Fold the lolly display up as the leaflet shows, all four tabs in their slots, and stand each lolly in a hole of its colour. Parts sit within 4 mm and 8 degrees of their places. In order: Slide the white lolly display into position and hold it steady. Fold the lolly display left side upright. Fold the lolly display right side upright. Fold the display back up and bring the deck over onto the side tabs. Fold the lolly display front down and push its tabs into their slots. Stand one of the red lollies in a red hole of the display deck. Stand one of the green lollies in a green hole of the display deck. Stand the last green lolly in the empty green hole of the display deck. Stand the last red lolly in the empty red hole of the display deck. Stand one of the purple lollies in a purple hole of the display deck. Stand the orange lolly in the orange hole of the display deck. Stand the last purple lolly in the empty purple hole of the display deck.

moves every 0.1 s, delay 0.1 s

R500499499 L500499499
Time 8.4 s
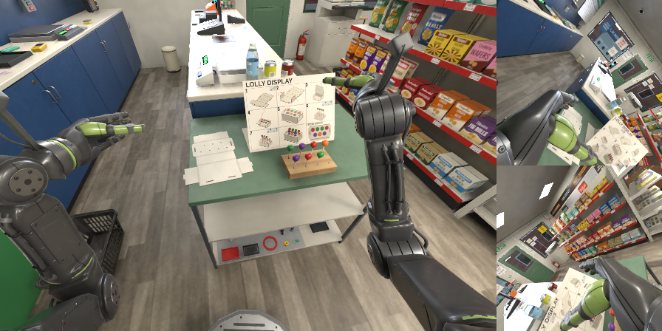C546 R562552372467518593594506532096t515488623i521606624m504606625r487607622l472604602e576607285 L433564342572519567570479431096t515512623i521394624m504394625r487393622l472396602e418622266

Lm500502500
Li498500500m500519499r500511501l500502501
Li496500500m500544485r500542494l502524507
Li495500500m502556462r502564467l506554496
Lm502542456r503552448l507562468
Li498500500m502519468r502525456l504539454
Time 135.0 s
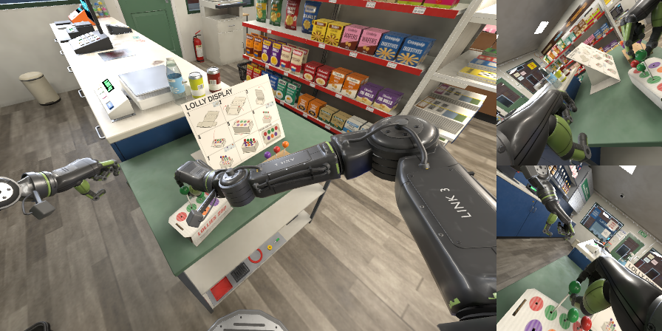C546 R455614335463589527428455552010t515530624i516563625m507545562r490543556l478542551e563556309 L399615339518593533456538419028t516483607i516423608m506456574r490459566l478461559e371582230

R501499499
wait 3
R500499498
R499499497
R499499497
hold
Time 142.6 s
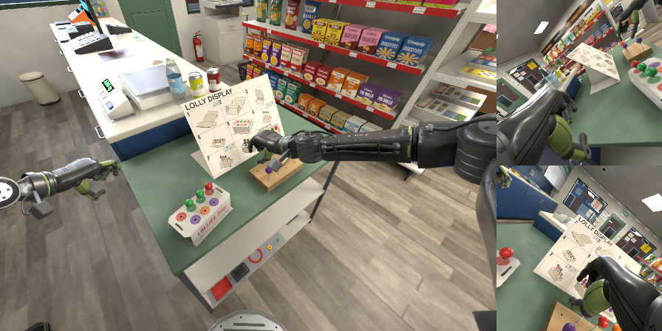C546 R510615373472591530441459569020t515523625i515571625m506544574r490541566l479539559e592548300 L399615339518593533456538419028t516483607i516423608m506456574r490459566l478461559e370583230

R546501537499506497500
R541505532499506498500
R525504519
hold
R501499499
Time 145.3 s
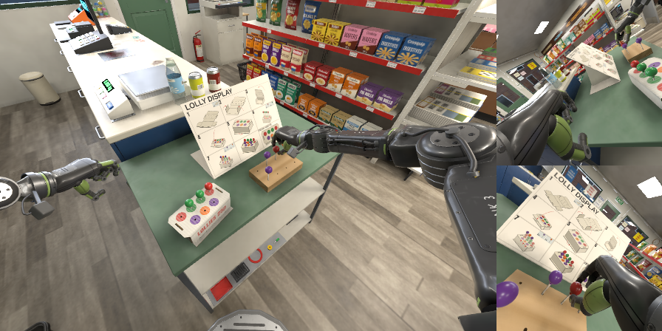C546 R529628394478593530446463576011t515528624i515564625m506544574r490541565l479539559e584556304 L399615339518593533456538419028t516483607i516423608m506456574r490459566l478461559e370583230

R501496499i502490497m500500497r500500497
R501491499i502489497m500500497r500500497l501501498
R501483499m500500497l500500498
R501475499m500500497r500500497l500500498
R501462499
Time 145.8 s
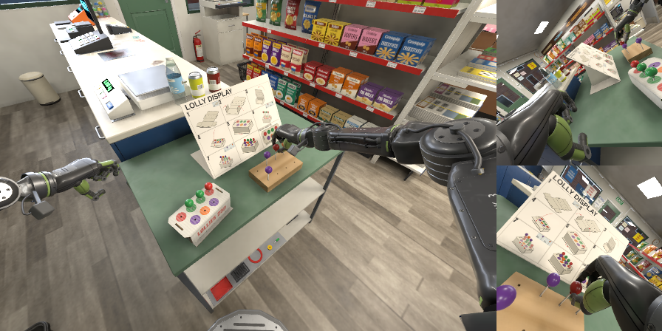C546 R529624394478593530446463576010t515530624i516564625m506544569r490541561l479540555e584553304 L399615339518593533456538419028t516483607i516423608m506456574r490459566l478461559e370583230

R501449498m500500497r500501497l500501498
R493447492
R480457480500498499500m500500497l500501498
R468473469500496499500m500500497r499501498
R460488463500495500500
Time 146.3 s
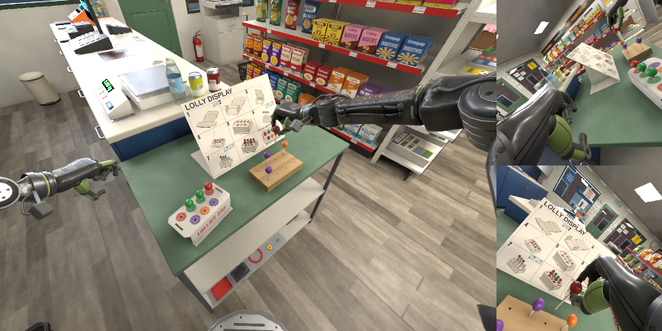C546 R525601391478593531445462575010t515530624i516564625m506544565r491541557l479541552e583531301 L399615339518593533456538419028t516483607i516423608m506456574r490459566l478461559e370583230

R456496460499494500500
R456499459499494500500e492494501
R456499459500495500500e490495502
R456499459500495501500e487496503
R456499459500494501500e484497504
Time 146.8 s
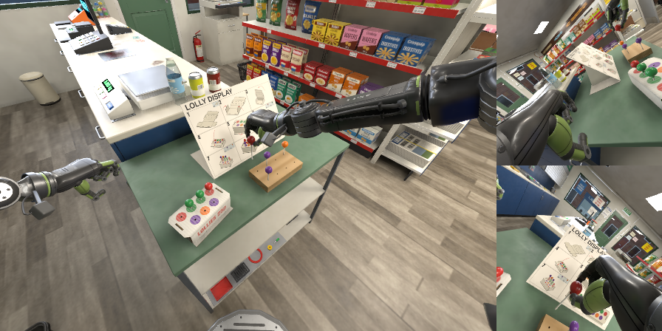C546 R498598368475593528438463569010t515530624i516564625m506544563r490542556l478541551e579525300 L399615339518593533456538419028t516483607i516423608m506456574r490459566l478461559e370583230

R456499459500494500500e480498505
R455499458500494500500e477499506
R456499459500494500500e477506508
R456499460500495501500e480514510
R457499460500495501500e475513509
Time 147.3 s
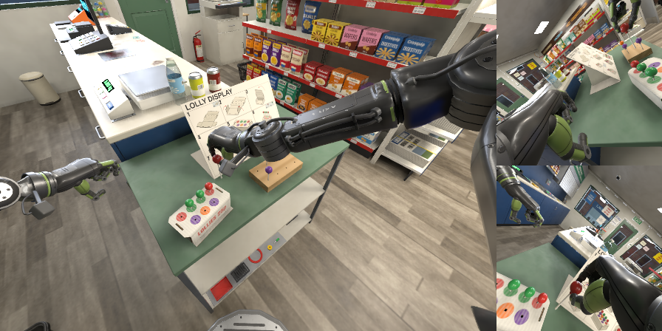C546 R476598348473593525431463562010t515530624i516564625m506544563r490542556l478541551e570525303 L399615339518593533456538419028t516483607i516423608m506456574r490459566l478461559e371582230

R457500459500494500500
R456501459500494500500
R464514466500496500500
R478535478500498501500e475534509
R490539490500498501500
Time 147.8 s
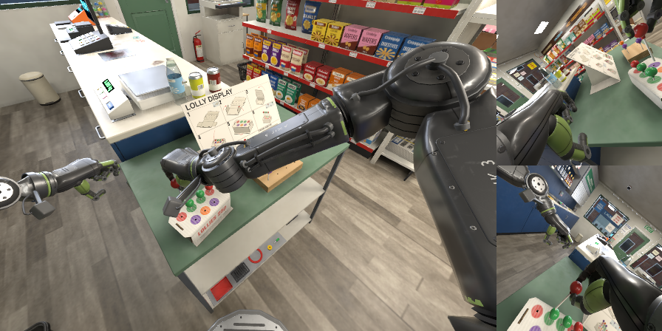C546 R452601328471593522426463556010t515530624i516564625m506544563r490542556l478541551e554531307 L399615339518593533456538419028t516483607i516423608m506456574r490459566l478461559e371582230

R498524497
R502510499
hold
hold
hold
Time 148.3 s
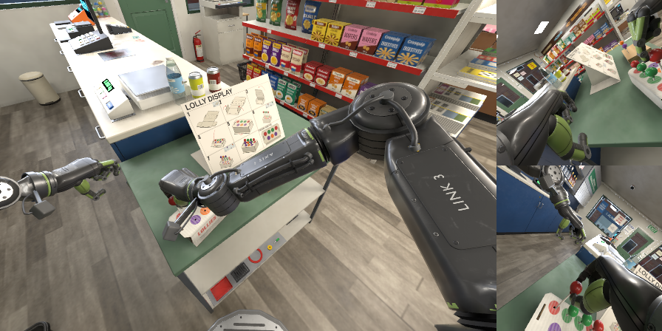C546 R450613325470593522425463555010t515530624i516564625m506544563r490542556l478541551e550543309 L399615339518593533456538419028t516483607i516423608m506456574r490459566l478461559e371582230

hold
hold
hold
hold
R497500501
R495501502e496509501
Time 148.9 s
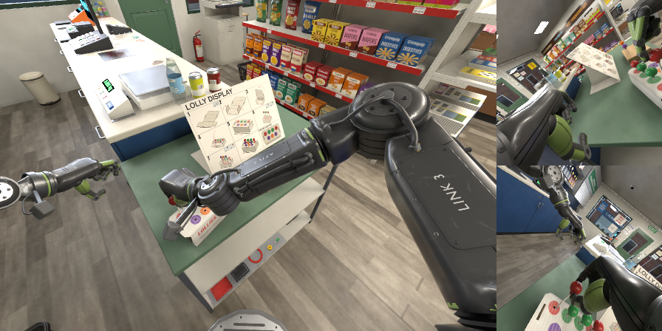C546 R449613325470593522425463555010t515530624i516564625m506544563r490542556l478541551e551542309 L399615339518593533456538419028t516483607i516423608m506456574r490459566l478461559e371582230

R496501501e497510501
Re500509501
R501499499
hold
hold
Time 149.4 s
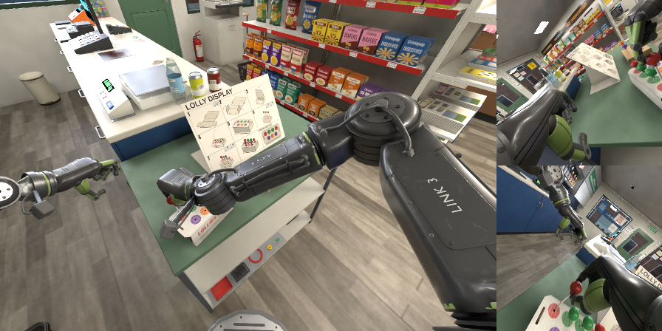C546 R448614326470593522425463555010t515530624i516564625m506544563r490542556l478541551e551546309 L399615339518593533456538419028t516483607i516423608m506456574r490459566l478461559e371582230

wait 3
R502500499
R503501499
R502502499
R501502499
R501502499
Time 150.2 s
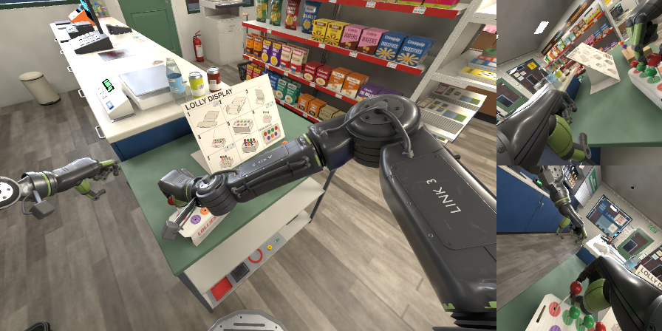C546 R448615326470593522425463555010t515530624i516564625m506544563r490542556l478541551e551547309 L399615339518593533456538419028t516483607i516423608m506456574r490459566l478461559e371582230

R501502499
R502503499
R502503499
hold
hold
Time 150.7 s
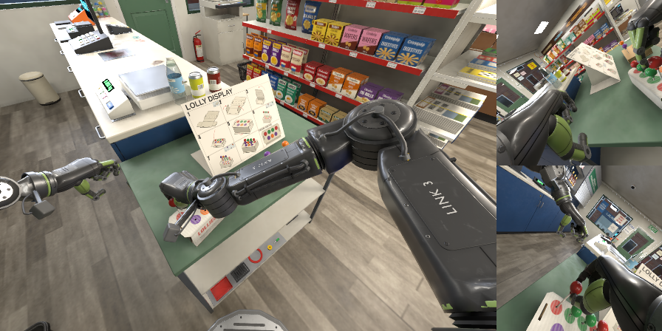C546 R449617326470593522425463555010t515530624i516564625m506544563r490542556l478541551e551549310 L399615339518593533456538419028t516483607i516423608m506456574r490459566l478461559e371582230

hold
R502505499500501502500
R503512499500501503500
R504517499500500504500
R504518499500500504500e505526499
R503516499500500503500e502518499
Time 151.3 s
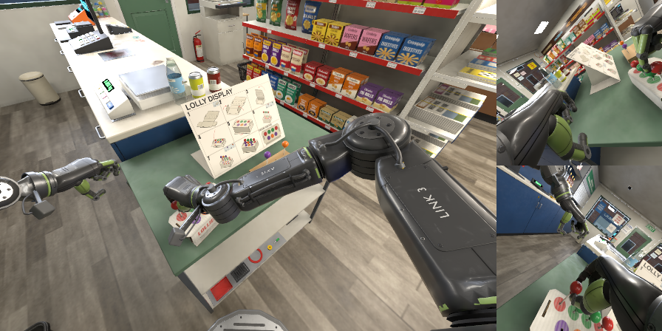C546 R449622326467592522427460555010t515530624i516564625m506544563r490542556l478541551e554557310 L399615339518593533456538419028t516483607i516423608m506456574r490459566l478461559e371582230

R501512499e499513499
R501510499
R500505499
R501503499
Rt501510497i501488496m500501500r500501500l500501500
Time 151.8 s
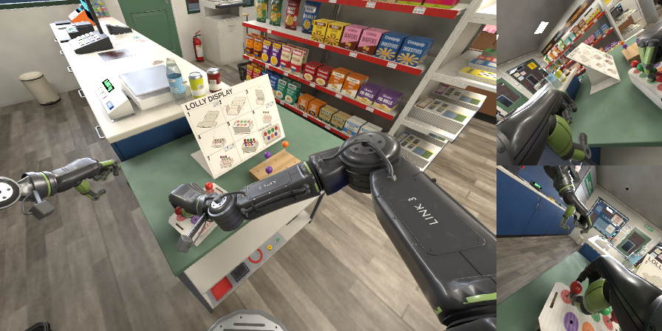C546 R450629326465591522428459555010t515530624i516564625m506544563r490542556l478541551e555564309 L399615339518593533456538419028t516483607i516423608m506456574r490459566l478461559e371582230

hold
hold
Rt501506499i501495499
Rt500501500i500501500m500499500r500499500l500499500
Rt500498500i500503500
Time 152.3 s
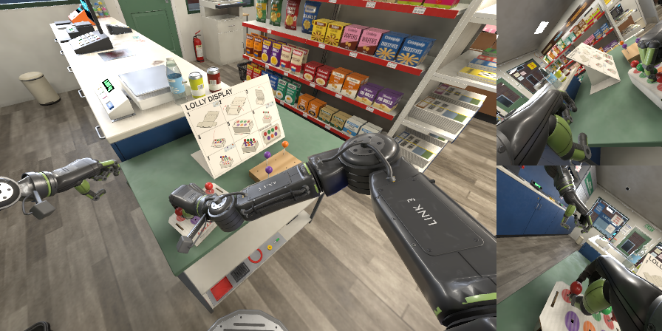C546 R450629326465591522428459555011t515529624i515563625m506545563r490543556l478542551e554565309 L399615339518593533456538419028t516483607i516423608m506456574r490459566l478461559e371582230

Rt500496500i500504500
Rt500494500i500506500m500500503r500499502l501500501
Rm500499506r500499504l501500503
Ri500503500m500500507l501499503
Rm500500506r500499506l501498506
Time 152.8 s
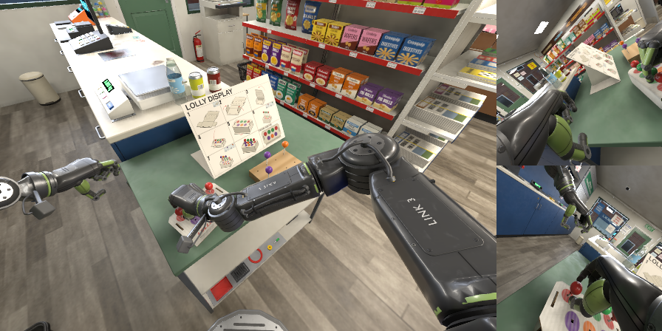C546 R450629326465591522428459555019t515523624i515570625m506544565r490541558l478541552e554565309 L399615339518593533456538419028t516483607i516423608m506456574r490459566l478461559e371582230

R503495498m500500506l500499504
R505488496m500500502r500500504l500499504
R507481495m500500502r500500502
R508476495m500500502r500500502
R515475502500501500500m500500502e512475501
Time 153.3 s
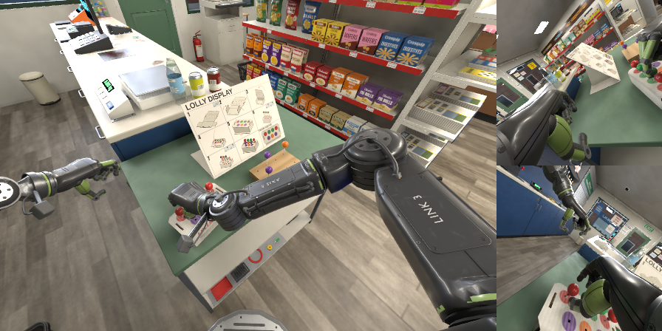C546 R451625325464591522428458555020t515522624i515571625m506543572r490540565l478539559e556561310 L399615339518593533456538419028t516483607i516423608m506456574r490459566l478461559e371582230

R528479512500503499500e523475499
R540486521500504499500l500500501e533483496
R546493525501505500500e537489494
R548497525500505500500
R547495526501505499500
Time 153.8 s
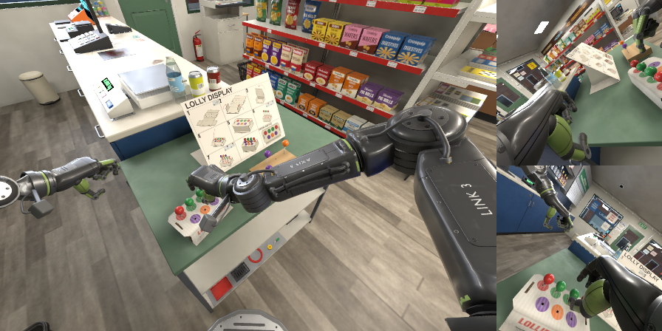C546 R468616333466591524431459559020t515522624i515572625m506543574r490540566l478539560e571551308 L399615339518593533456538419028t516483607i516423608m506456574r490459566l478461559e371582230

R548500525500505499500
R547497526500506499500
R548497526501506499500e530492486
R547497526501505499500e526492486
R548498527500505499500e525492485
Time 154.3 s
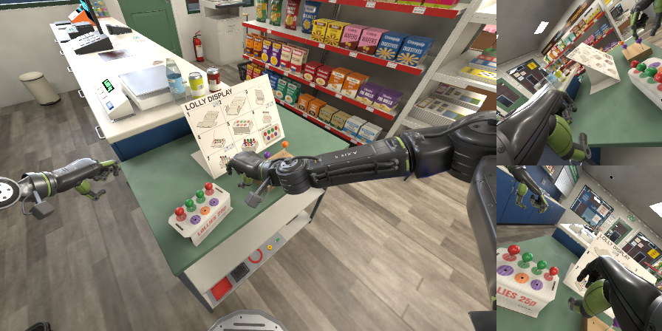C546 R493615347470591528436459565020t515522624i515572625m506543574r490540566l478539560e590549301 L399615339518593533456538419028t516483607i516423608m506456574r490459566l478461559e370583230

R548498526500506499500e523494485
R546500524501506500500e519498487
R544504524501505500500e516503489
R533506518500503499500e513506491
R516503507e504503497
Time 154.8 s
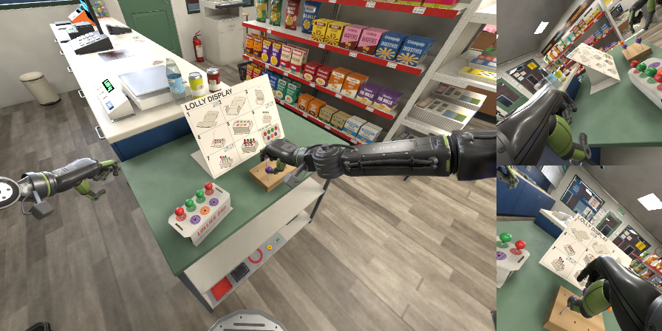C546 R521616363475591532443459572020t515522624i515572625m506543574r490540566l478539560e603548292 L399615339518593533456538419028t516483607i516423608m506456574r490459566l478461559e370583230

R503500500500501500500
hold
hold
hold
hold
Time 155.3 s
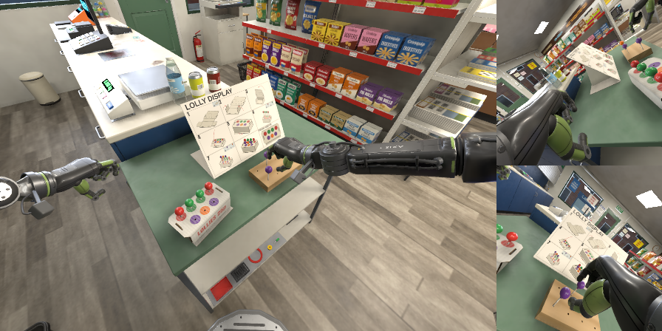C546 R523616363475591532444460572020t515522624i515572625m506543574r490540566l478539560e604547292 L399615339518593533456538419028t516483607i516423608m506456574r490459566l478461559e370582230

R498508502t500498500i500502500
R494517505
R493520505t500498500
R495517505
R497513504
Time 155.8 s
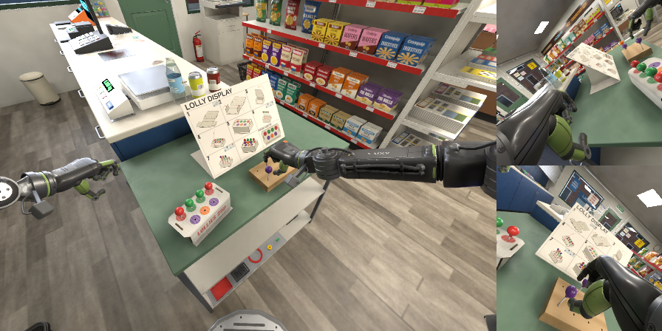C546 R520624366475592532444460572023t515520624i515573625m506543574r490540566l478539560e601553294 L399615339518593533456538419028t516483607i516423608m506456574r490459566l478461559e370582230

R498508502
R500504501
hold
hold
R501499499
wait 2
Rt500506500i500495500
